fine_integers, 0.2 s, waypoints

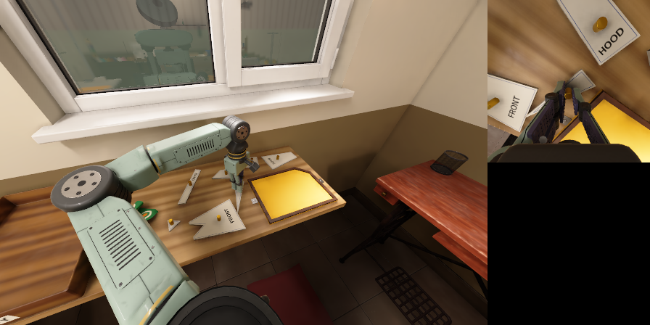R 666 -110 30, -5 -1 -100, 64 -76 -2, 12. Base. Head -14 40. Camera 238 -21 517, 74 -19 -64, -25 -97 0
66595,-11033,2997,-29430,-10763,741,1209,0,0,0,-2509,6998

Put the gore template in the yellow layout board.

66592,-11075,3009,-29439,-10759,738,0,2,-1,0,-2512,6998
